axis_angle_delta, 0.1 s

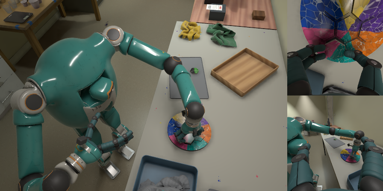R 377 -124 343, -5 100 -7, 100 5 4, 126, tips 0 -75 146, 12 74 147, -12 74 147. L 556 143 36, 0 0 -100, 58 82 0, 42, tips 0 29 130, 12 -30 131, -12 -30 131. Base. Camera 705 -303 937, -43 45 -78, 78 62 -6

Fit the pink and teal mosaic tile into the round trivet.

right position: 0.0 0.0 0.0; rotation: -0.16 -0.98 0.15 0.2
left position: 0.0 0.1 -0.5; rotation: -0.79 0.22 0.58 0.9; gripper: 2.7; thumb: 0.0 -1.0 -0.4; index: 0.0 0.9 -0.3; middle: 0.0 0.8 -0.2
base: 0.0 0.0 0.0
